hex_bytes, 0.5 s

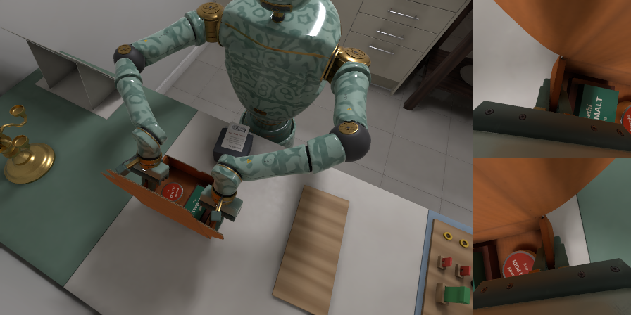R -274 730 268, -21 87 -44, -90 0 44, 9. L -58 731 164, -21 87 -44, -90 0 44, 9. Base. Camera 803, 1 88 47, 100 -1 0

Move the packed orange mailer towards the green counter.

9288015EF800800800F099228045F9800800800F01800800800
